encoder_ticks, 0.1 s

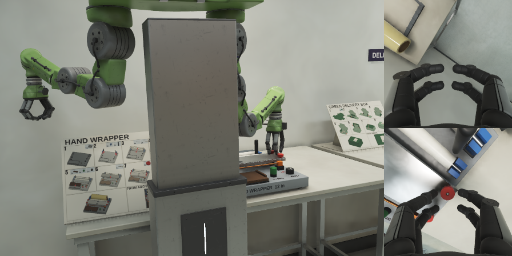R joints 58 0 21 92 119 150 111, 289 -526 110, 0 1 -100, 63 -78 -1, 38, tips 18 -27 147, 18 27 146, -18 27 147, -18 -27 146. L joints 35 17 76 21 117 151 26, 497 492 311, 0 0 -100, -57 82 0, 14, tips 18 15 131, 18 -15 131, -18 -15 130, -18 15 131. Torso joints 841. Base. Camera -980 281 462, 94 -30 -15, -31 -95 -4
2708,2053,2281,3097,3397,3756,3317,38,18,-27,147,18,27,146,-18,27,147,-18,-27,146,2449,2244,2914,2284,3380,3769,2348,14,18,15,131,18,-15,131,-18,-15,130,-18,15,131,841,0,0,2048

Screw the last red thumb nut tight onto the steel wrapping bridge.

2702,2050,2323,3045,3411,3736,3036,38,18,-28,146,18,28,146,-18,27,147,-18,-27,146,2449,2244,2914,2284,3380,3769,2348,14,18,15,131,18,-14,130,-18,-15,130,-18,15,131,841,0,0,2048
